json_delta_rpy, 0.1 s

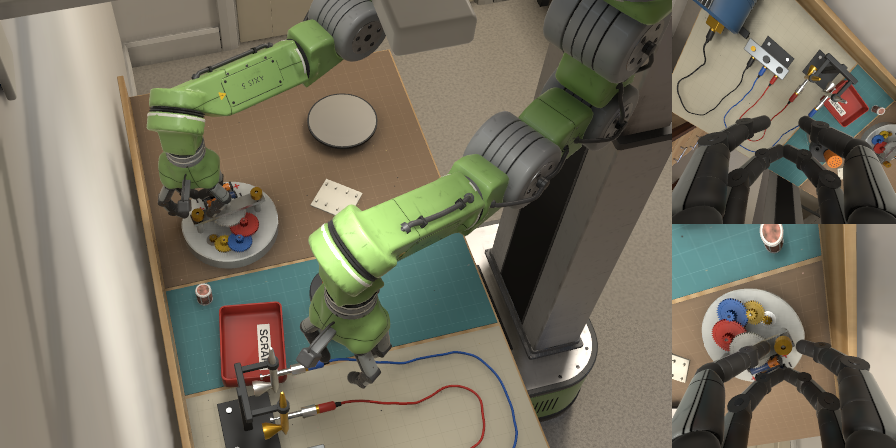R 596 -1 84, -2 -8 -100, 97 -23 0, 29, tips 18 -22 146, 18 22 146, -18 5 147, -18 -6 147. L 456 414 271, -1 -1 -100, 59 -81 0, 30, tips 19 23 146, 18 -23 146, -18 -5 145, -18 5 145. Base. Camera 616 910 1347, -15 -54 -83, -97 26 1

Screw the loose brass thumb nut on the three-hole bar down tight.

{"right": {"position": {"x": 1.5, "y": -0.1, "z": -0.1}, "rotation": {"roll": 0.0, "pitch": 0.0, "yaw": 5.7}}}
